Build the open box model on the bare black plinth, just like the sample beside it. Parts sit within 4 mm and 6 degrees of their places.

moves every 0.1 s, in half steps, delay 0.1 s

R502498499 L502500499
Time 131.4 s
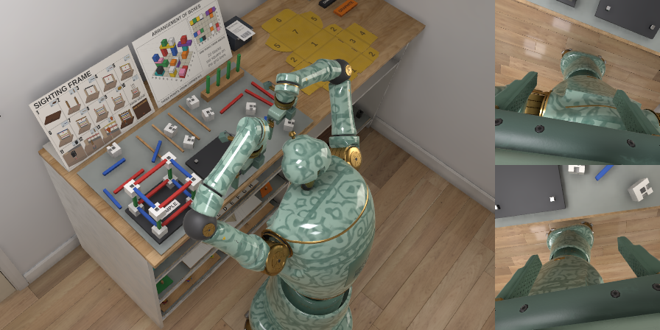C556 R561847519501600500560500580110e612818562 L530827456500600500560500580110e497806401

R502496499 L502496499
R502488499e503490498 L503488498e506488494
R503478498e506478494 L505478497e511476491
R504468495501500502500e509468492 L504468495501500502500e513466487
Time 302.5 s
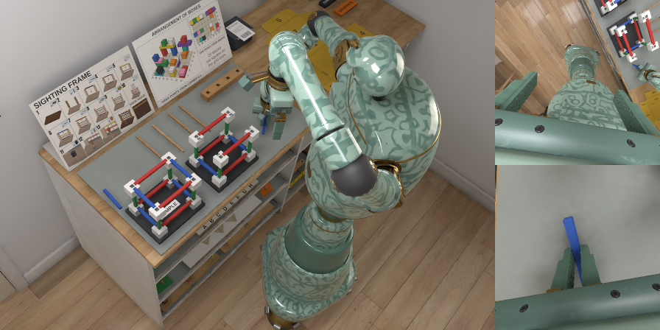C556 R555891559500600500401500512011e596797607 L539737439500600500496500600110e576711384

R497416495500478500500
R491420489500468500500
R481426481500464500500
R475430473502464499500
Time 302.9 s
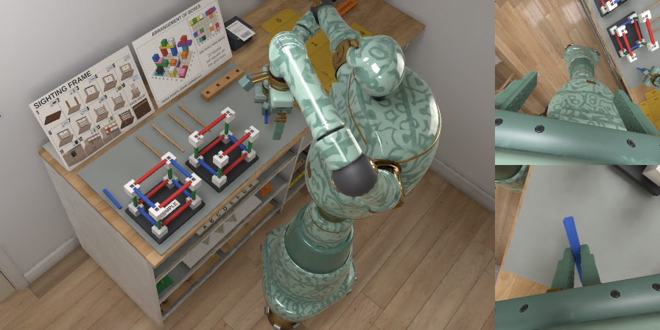C556 R554872558500600500400500493011e595789609 L539737439500600500496500600110e576711384

R468436466502464499500
R464444459499464498500
R458452453499464498500
R454460451500464500500
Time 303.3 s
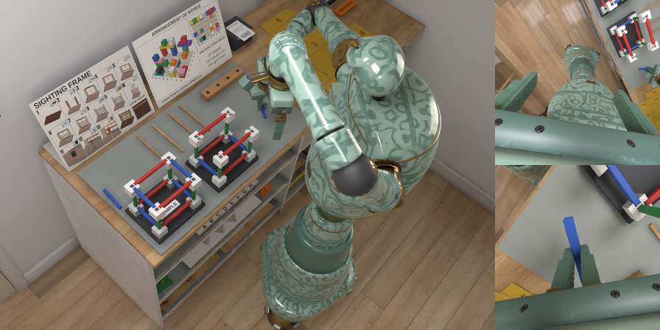C556 R546859550501600500406500466011e587794606 L539737439500600500496500600110e576711384

R452464447501464502500
R452466447500464500500
R451466446500464500500
R452472447498466501500
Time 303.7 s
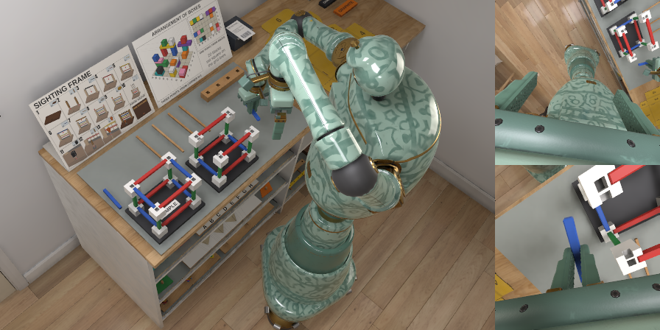C556 R536851538501600500419501441011e573801597 L539737439500600500496500600110e577711384

R463492457498472501500
R474512472500478500500
R486512485501488502500
hold
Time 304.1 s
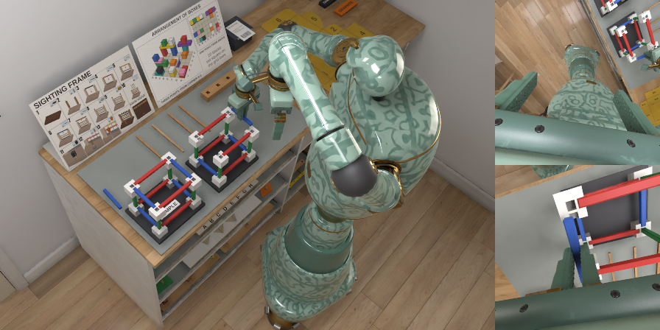C556 R528850530501600500432501426011e565805590 L539738439500600500496500600110e576711384

hold
hold
R500506500
R500514500499498498500
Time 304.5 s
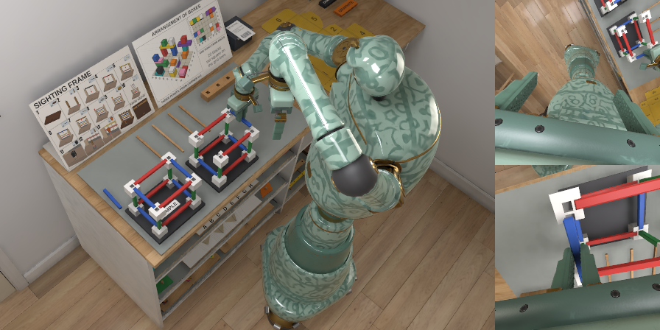C556 R528851530500600500433500426011e566805590 L539737439500600500496500600110e576711384

R500516500
R502516499
R502514499
R502510499
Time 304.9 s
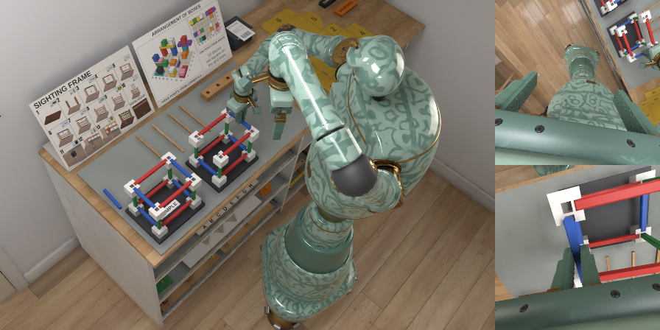C556 R528854530501600500433501425011e567807590 L539737439500600500496500600110e576711384

R500510500
R501510502
R503506501
hold
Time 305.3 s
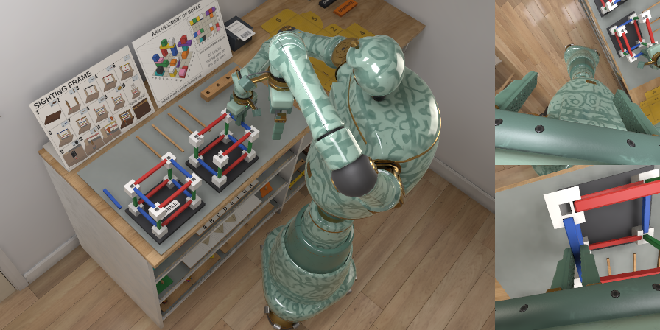C556 R528857530501600500433500425011e567808590 L539738439500600500496500600110e576711384

R500500500
hold
hold
R500500500500500500517
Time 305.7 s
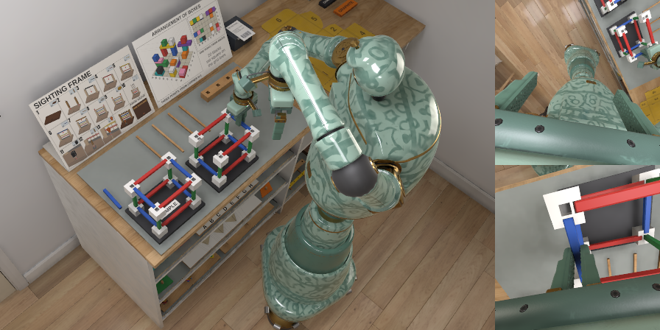C556 R528857530501600500433500425011e567808590 L539737439500600500496500600110e576711384

hold
hold
hold
R502496499
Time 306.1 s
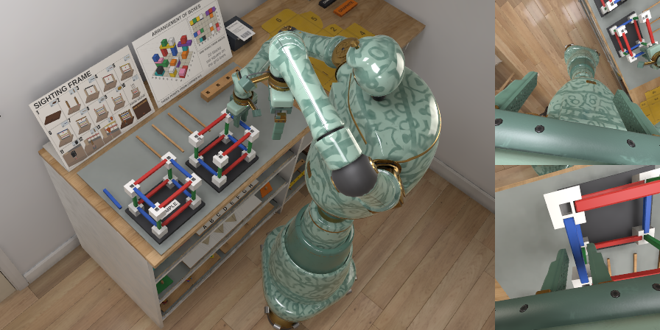C556 R528857530501600500433500425028e567808590 L539737439500600500496500600110e576711384

R502476499
R501456502e491482505
R501448502
R500452500
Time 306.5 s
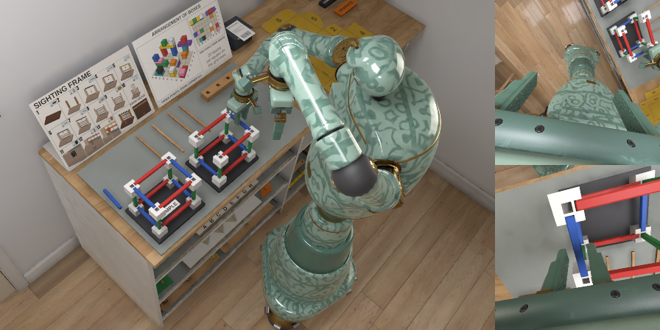C556 R528850530500600500433500425028e565804591 L539738439500600500496500600110e576711384

R500472500
hold
hold
hold
B501501499
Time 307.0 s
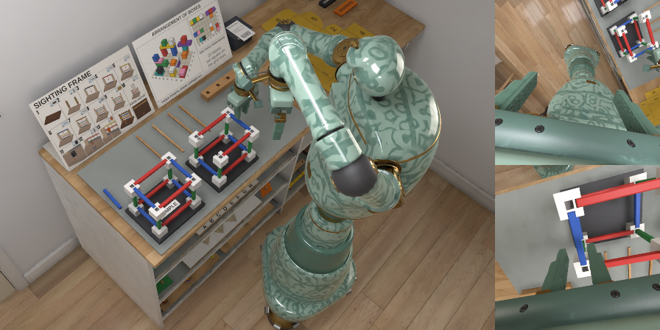C556 R528845530501600500433500425028e564802591 L539738439500600500496500600110e576711384

R502498499 B503504498
B506507498
B509510497
B511512495
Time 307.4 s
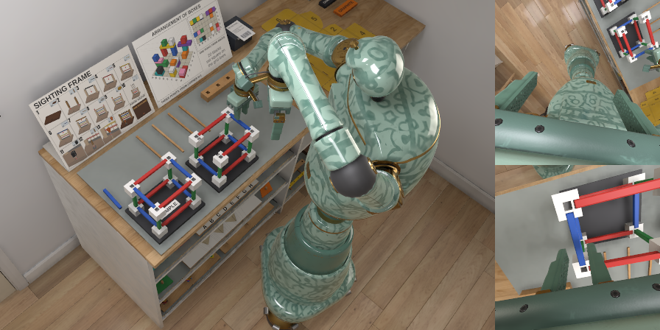C556 R527845528501600500433500426028e563802588 L537737438500600500496500600110e574711382

B512514494
B515517493
B517520492
R499500498 B519522491
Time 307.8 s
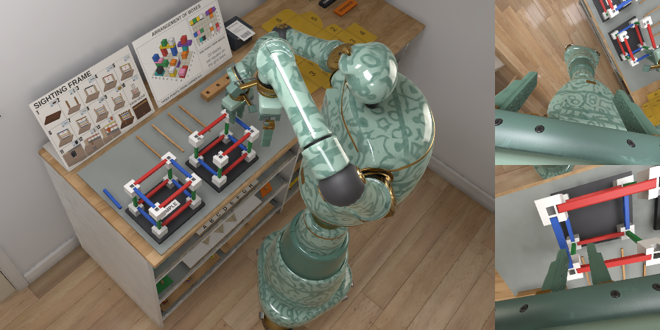C556 R522845523501600500431500427028e559802582 L531737433500600500498500600110e565711375

B521524491
B523526490
B525528489
B526530488
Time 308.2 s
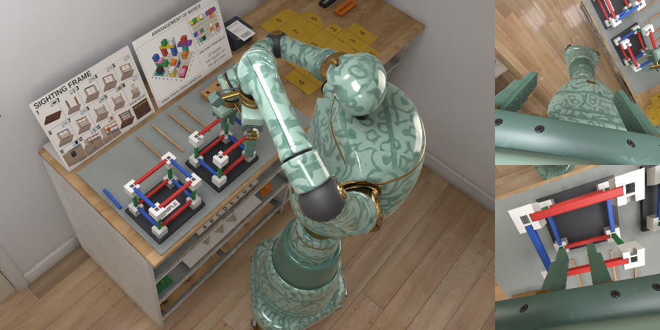C556 R514845514501600500429500429028e553802572 L520737424500600500501500600110e553711365

B527531487
B528532487
B529533487
B530534486
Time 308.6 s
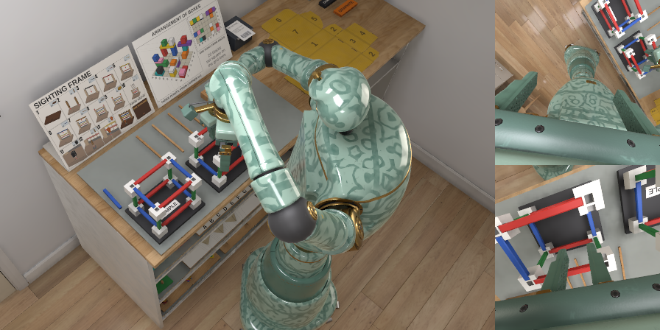C556 R504845504501600500427500432028e545802560 L507737413500600500505500600110e536711353

B531535486
B532536486
B532536486
B532536486
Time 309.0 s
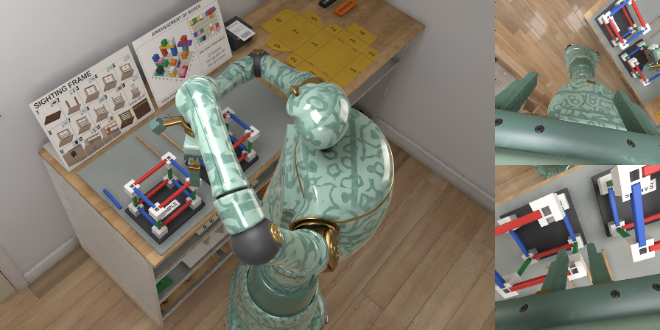C556 R492845493501600500424500435028e535802547 L491737402500600500510500600110e518711341

B531536486
B531536486
B530534486
B530534486
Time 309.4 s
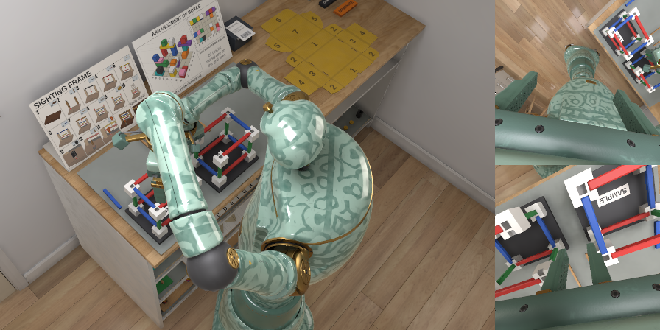C556 R480845482501600500421501439028e525802534 L474738391500600500514500599110e499711329

B529533487
B528532487
B527530488
B526529489
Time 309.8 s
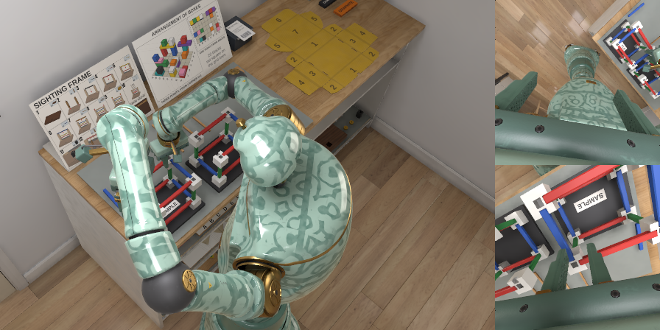C556 R468845473501600500418501442028e516802523 L458738382501600500518500598110e481711319

B524527489
B522525490
B520523491
B518521492
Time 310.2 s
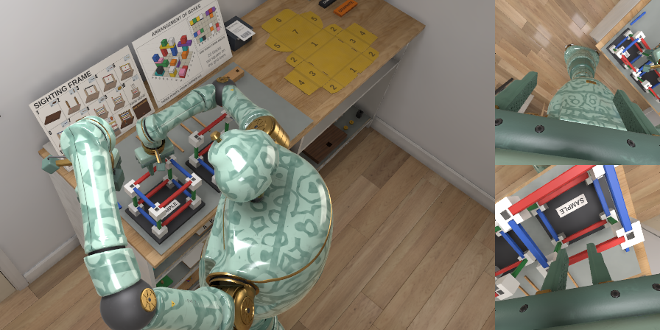C556 R458845466501600500417501445028e508802514 L445738375501600500521500598110e466711312

B516519492
B514517493
B512514494
B510511496
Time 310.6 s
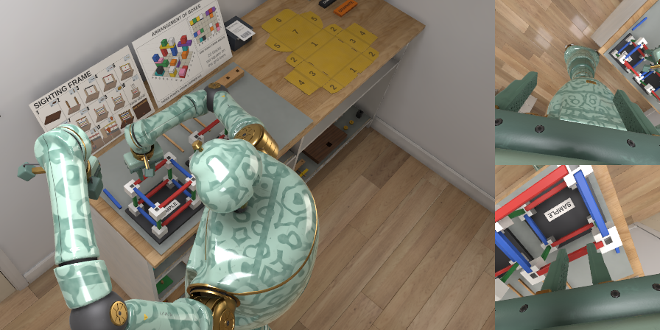C556 R451845461501600500415501447028e502802509 L437738371501600500523500597110e457711307

B508508497
B505505498
B502503499
hold
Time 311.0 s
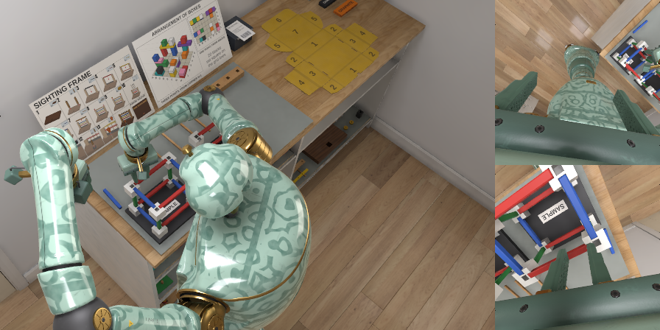C556 R448846459501600500415501447028e500802507 L433738369501600500524500597110e453711306

hold
hold
hold
hold
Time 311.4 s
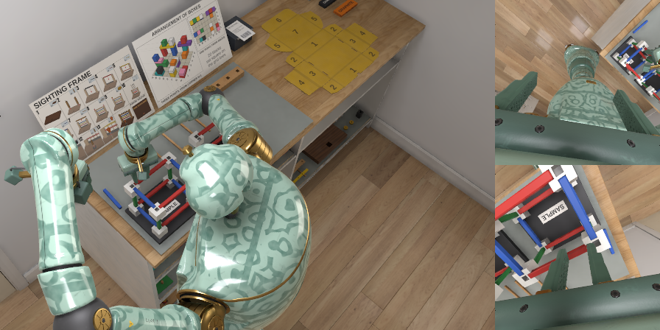C556 R448845459501600500415500447028e500802507 L433737369500600500524500597110e454711306

hold
hold
R490486503500498500500
R475478508500496500500
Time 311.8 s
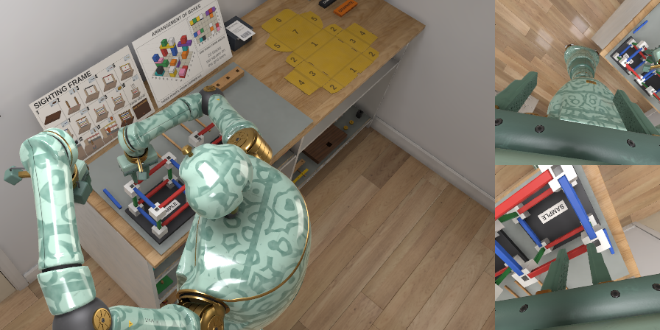C556 R447844459501600500415500447028e500801507 L433737369500600500524500597110e454711306

R451504516500492500500
R431538521500490500503
R427556523500490500500
R430564523501490502500
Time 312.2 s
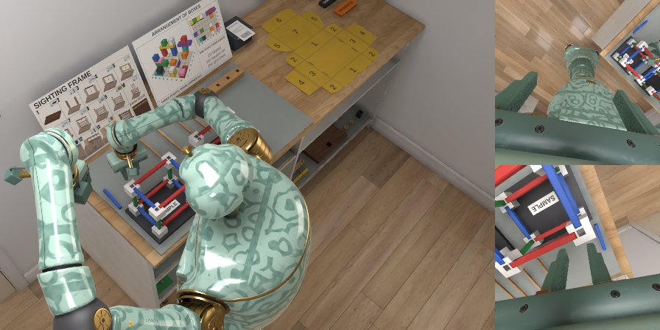C556 R436848463501600500418501442031e493806502 L433737369500600500524500597110e454711306

R434570521501488502500
R441574519501488502500
R451584516502488503500
R461588512500490504500e488546453
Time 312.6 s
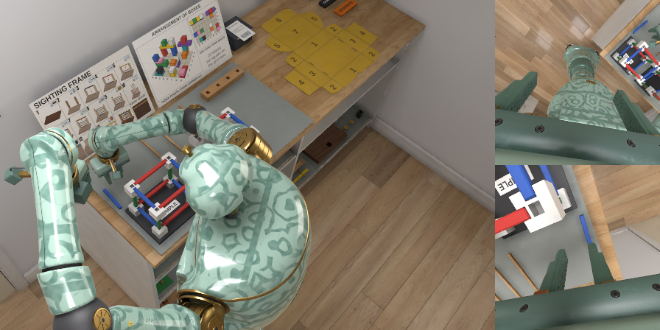C556 R422864467502600500424501435031e488815492 L433737369500600500524500597110e454711306

R475592508499490503500
R489594504501492502500
R497578502502496503500
R500558500
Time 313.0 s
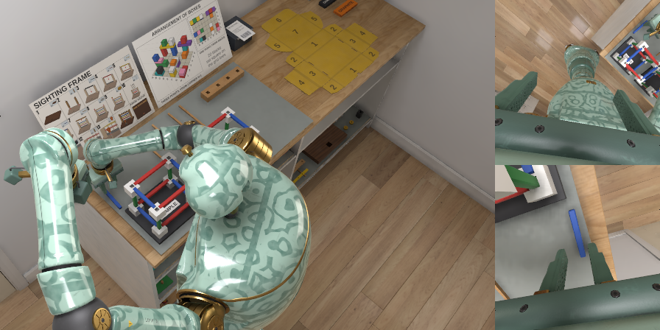C556 R417884469501600500428501430031e486823484 L433738369500600500524500597110e454711306

R502532499
hold
R500500500
hold
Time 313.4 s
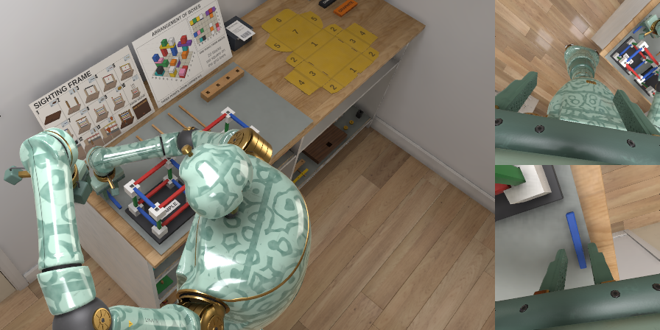C556 R417890469500600500428500430031e487824483 L433737369500600500524500597110e454711306

R500502500
R500514500
R502528499
R502532499
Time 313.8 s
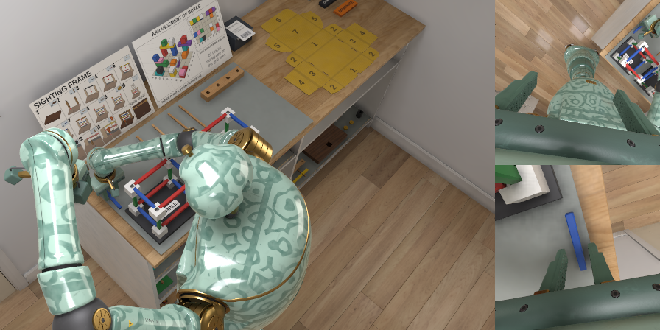C556 R417894469500600500428500430031e487825481 L433737369500600500524500597110e453711306

R502530499
R500522500
R500512500
hold
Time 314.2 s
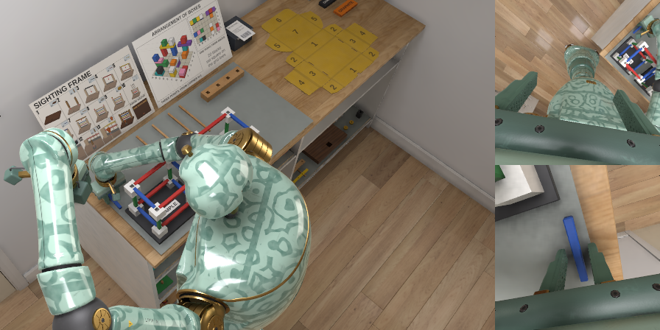C556 R416899469500600500428500430031e486826479 L433737369500600500524500597110e454711306

hold
R500500500500500500469
hold
hold
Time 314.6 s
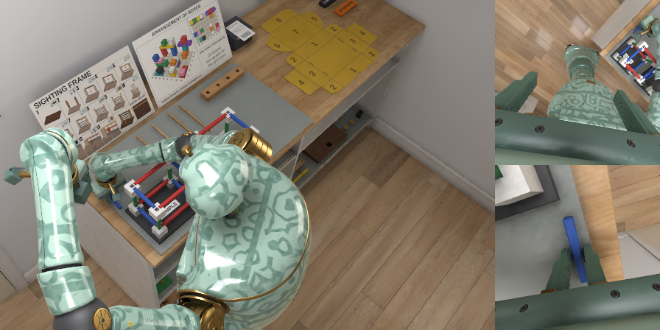C556 R417899469500600500428500430011e486826479 L433737369500600500524500597110e454711306

R502498499
R502494499
R501474502
R500450500
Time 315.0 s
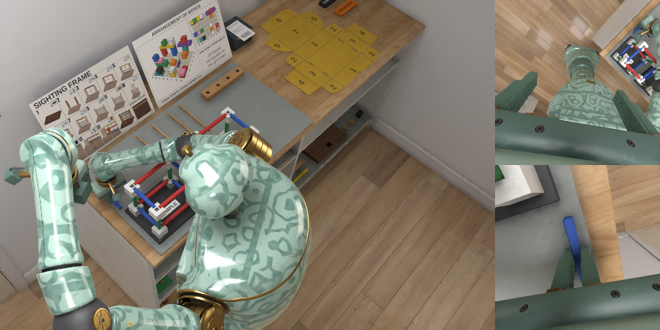C556 R417896469500600500428500430011e486826480 L433738369500600500524500597110e454711306

R500426500
R502408499
R502398499
R501396502
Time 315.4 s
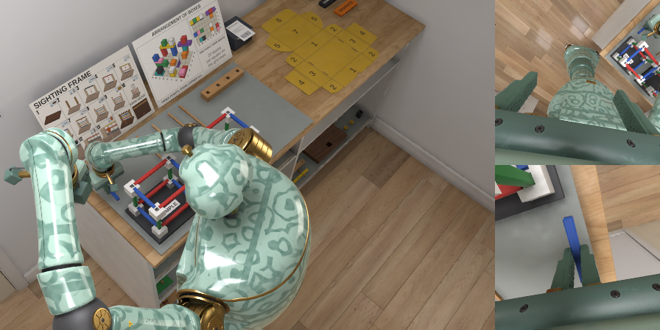C556 R417878469499600500428500430011e487821487 L433737369500600500524500597110e453711306

R501396502
R504398500
R524410509
R548426518499498498500
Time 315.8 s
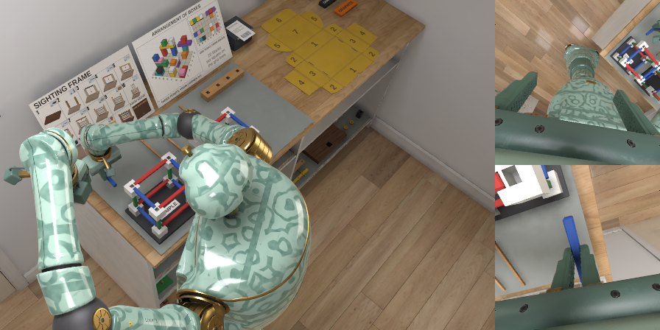C556 R419856470499600501428500430011e487811494 L433738369501600500524500597110e453711306

R572452527
R591474534499498498500
R599488536
R599494536499498498500
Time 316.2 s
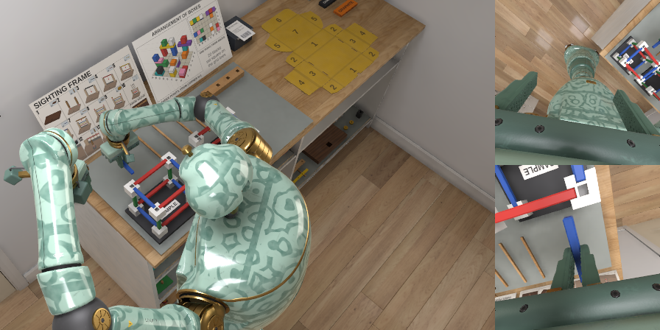C556 R437849477499600500429499429011e502805507 L433738369501600500524500597110e453711306

R596496535e592474536
R596494535501498497500
R599496536
R599496536499498498500
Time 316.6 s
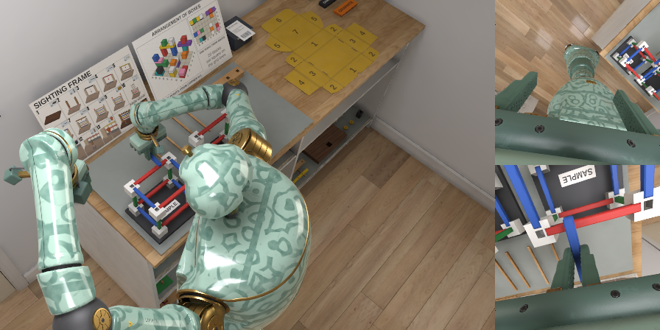C556 R458848484500600501430500428011e524796514 L433738369501600500524500597110e453711306

R597496537
R596494535499498498500
R595494534
R596494535500496500500e559346474
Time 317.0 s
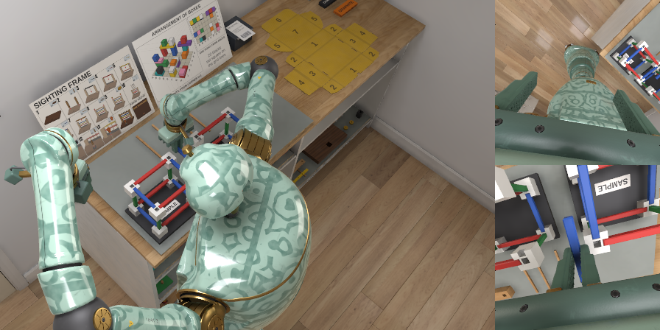C556 R480847492501600500431500427011e543766516 L433737369501600500524500597110e454711306

R594496537
R591500534
R568514524
R539526514499498498500
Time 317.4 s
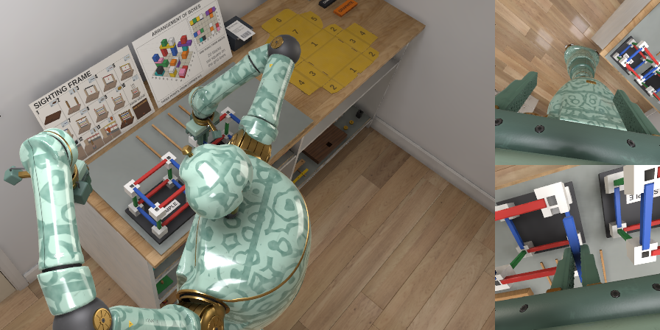C556 R498848499500600500432500426011e552746509 L433737369500600500524500597110e454711306

R519520508
hold
hold
hold
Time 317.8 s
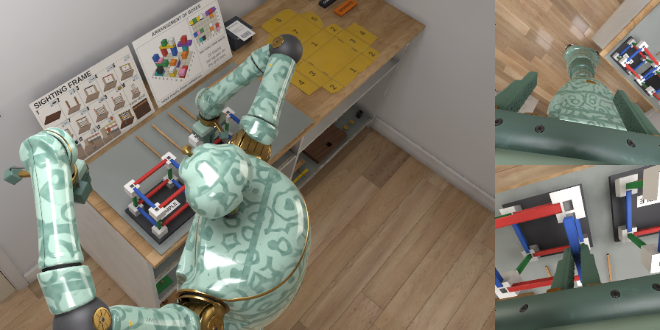C556 R501850500501600499433500426011e552746509 L433738369500600500524500597110e454711306

hold
hold
R497508499
R497514499
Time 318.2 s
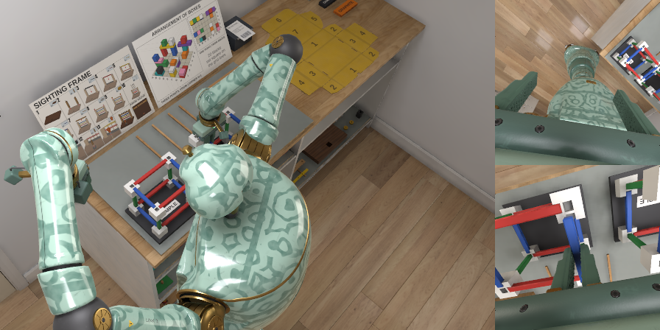C556 R500851500501600499433500426011e552747509 L433737369500600500524500597110e454711306

R499516498
R500514500
R500512500
R500512500
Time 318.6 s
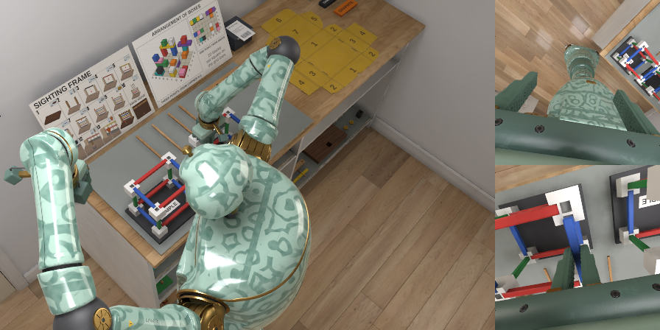C556 R500855500501600499433500426011e551749511 L433737369500600500524500597110e454711306

R500510500
R500508500
R500506500
hold
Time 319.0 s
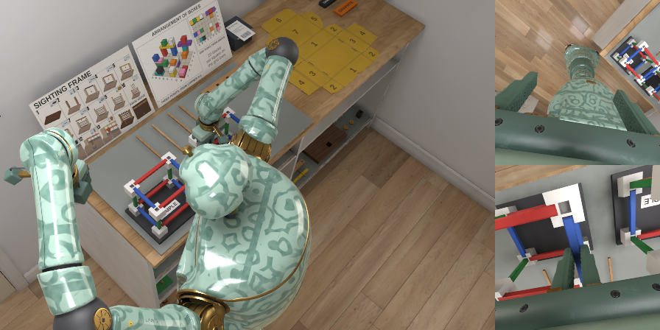C556 R500857500501600499433500426011e550751511 L433737369500600500524500597110e454711306

hold
R502500499500500500517
hold
hold
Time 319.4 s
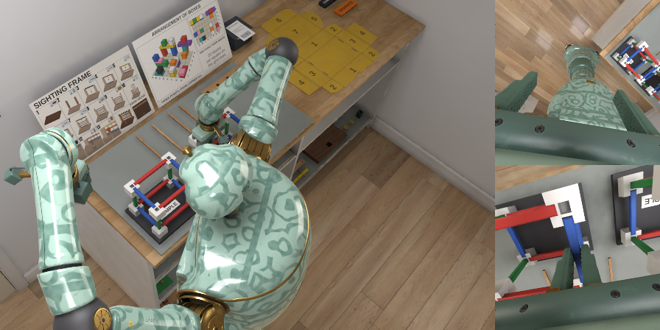C556 R500857500501600500433500426028e550751511 L433737369500600500524500597110e454711306

hold
R500496500
R500478500
R500458500500500500528
R500436500
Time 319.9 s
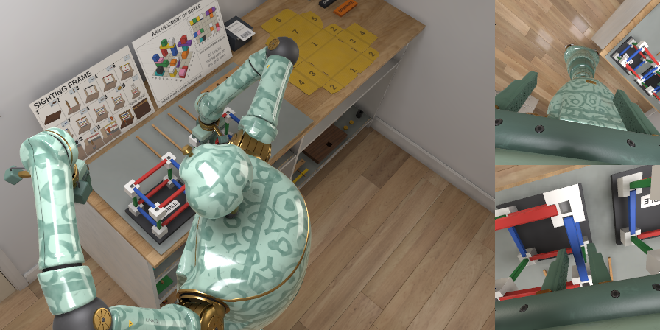C556 R500854500501600499433500426028e551747510 L433737369500600500524500597110e454711306

R500418500500500500540e526444466
R499412498500500500540e530444461
R499410498500500500540e530446456
R500410500500500500514
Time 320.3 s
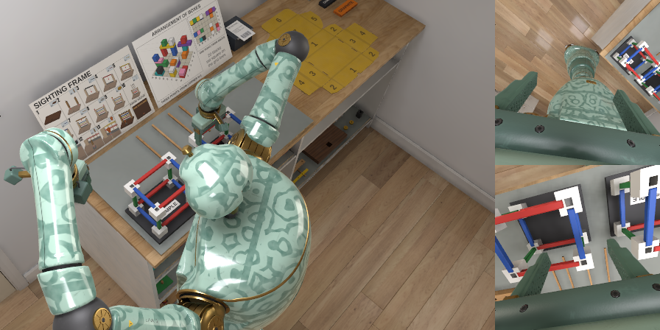C556 R500836500500600500433500426108e557735501 L433737369500600500524500597110e454711306

R500414500
R502432499
R500450500
R500474500
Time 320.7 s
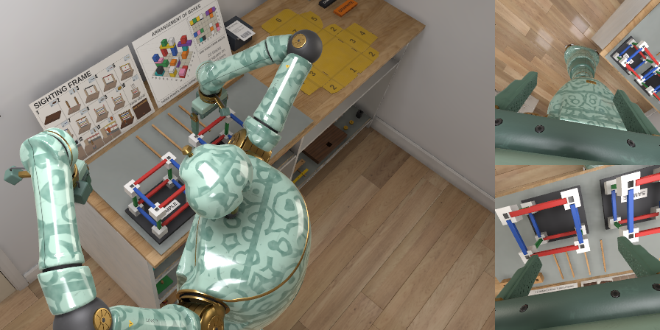C556 R500819500500600500433500426110e562727493 L433737369500600500524500597110e454711306

hold
hold
hold
hold
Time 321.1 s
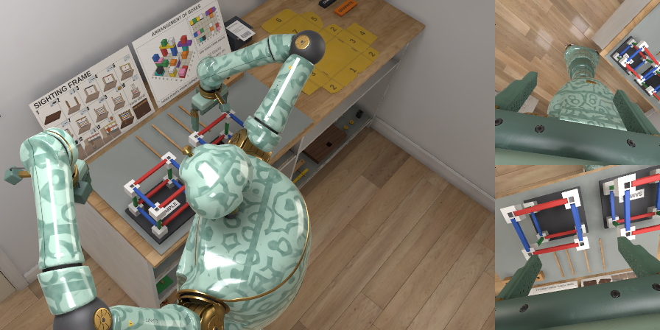C556 R500817500501600500433500426110e562727492 L433737369500600500524500597110e454711306

hold
hold
hold
hold
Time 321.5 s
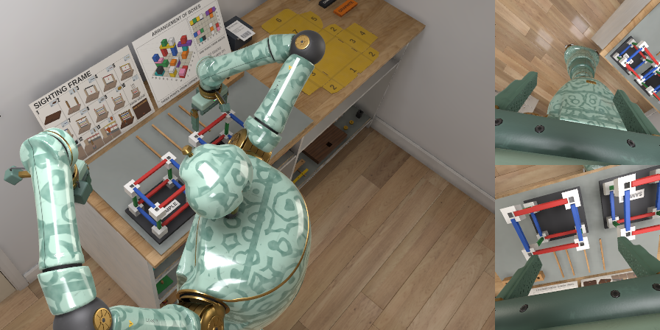C556 R500817500501600500433500426110e562727492 L433737369500600500524500597110e454711306

hold
